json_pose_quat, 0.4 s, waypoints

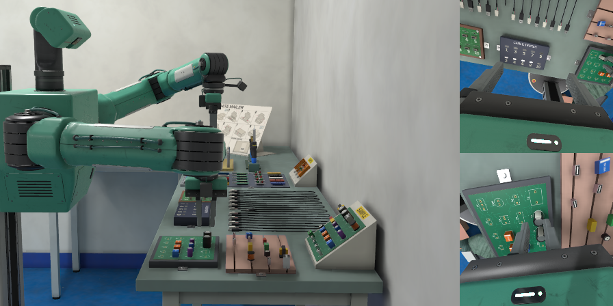R 464 -11 78, -1 -1 -100, 100 1 -1, 24. L 482 281 291, 0 0 -100, 0 -100 0, 110. Camera 487 -1586 503, 3 99 -15, 100 -2 1
{"right": {"position": [0.464, -0.011, 0.078], "rotation": [0.000, -0.704, -0.710, 0.004], "gripper": 0.024}, "left": {"position": [0.482, 0.281, 0.291], "rotation": [0.000, 1.000, 0.000, -0.001], "gripper": 0.110}}

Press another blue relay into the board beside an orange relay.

{"right": {"position": [0.576, 0.050, 0.064], "rotation": [-0.003, -0.675, -0.738, 0.005]}, "left": {"position": [0.482, 0.282, 0.291], "rotation": [0.000, 1.000, 0.000, 0.000]}}
